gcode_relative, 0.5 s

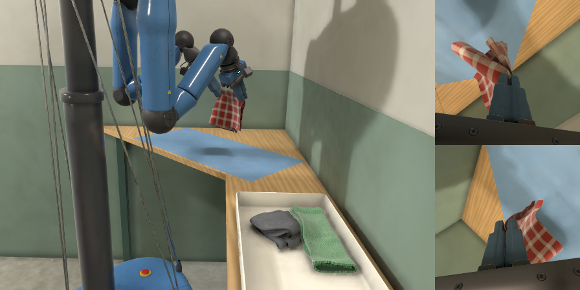R 403 -75 1051, 49 26 -83, -79 -27 -55, 5. L 364 38 1050, 57 -14 -81, 80 35 49, 3. Base. Camera -195 -1195 1241, 40 87 -28, 91 -41 2

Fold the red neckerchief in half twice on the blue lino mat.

T1 G91 G1 X40.9 Y11.4 Z-5.9 A-1.1 B2.7 C0.0 S0.0
T2 G91 G1 X40.4 Y9.5 Z-5.9 A3.2 B2.6 C1.1 S5.5
